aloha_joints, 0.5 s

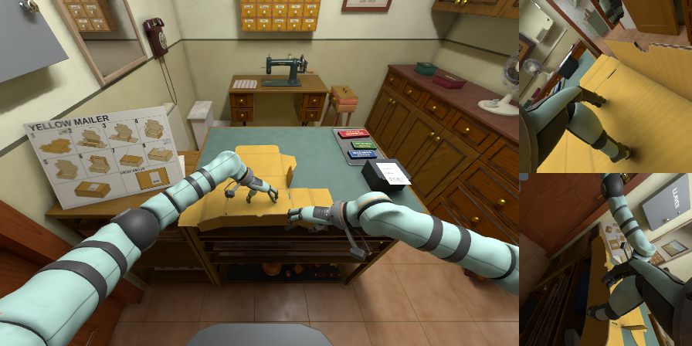R joints 33 63 -44 127 76 -48 3, 392 -121 86, 22 17 -96, 33 91 24, 46, tips 12 10 105, 18 68 105, 3 69 105. L joints 60 18 -46 58 103 -76 -33, 535 -10 13, 1 -3 -100, -4 100 -3, 81, tips 13 8 102, 18 -88 105, 3 -89 105. Torso joints 293. Base. Head 0 40. Camera 114 -2 566, 72 0 -70, 0 -100 0
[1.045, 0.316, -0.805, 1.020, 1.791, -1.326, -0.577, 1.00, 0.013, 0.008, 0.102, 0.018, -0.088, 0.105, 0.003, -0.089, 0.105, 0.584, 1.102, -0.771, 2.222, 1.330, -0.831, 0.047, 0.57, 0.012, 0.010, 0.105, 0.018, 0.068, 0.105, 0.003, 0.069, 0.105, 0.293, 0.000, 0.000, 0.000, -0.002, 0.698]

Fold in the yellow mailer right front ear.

[1.034, 0.308, -0.807, 0.997, 1.786, -1.318, -0.595, 0.85, 0.017, 0.006, 0.102, 0.018, -0.089, 0.104, 0.004, -0.083, 0.107, 0.215, 1.121, -0.541, 2.331, 0.974, -0.750, 0.384, 0.69, 0.012, 0.005, 0.105, 0.018, 0.073, 0.105, 0.003, 0.073, 0.105, 0.293, 0.000, 0.000, 0.000, 0.000, 0.697]
